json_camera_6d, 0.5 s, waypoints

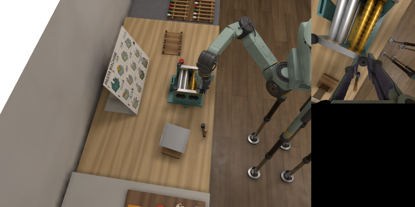R 244 -73 1504, 2 53 85, 96 -24 12, 23. Base. Camera 1387, -2 -53 -85
{"arm": {"position": [0.244, -0.073, 1.504], "rotation": [-0.271, -0.814, 0.514, 0.962, -0.242, 0.124], "gripper": 0.023}, "base": [0.000, 0.000, 0.000]}

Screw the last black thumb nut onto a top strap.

{"arm": {"position": [0.244, -0.073, 1.504], "rotation": [0.357, -0.797, 0.488, 0.934, 0.292, -0.207], "gripper": 0.038}, "base": [0.000, 0.000, 0.000]}
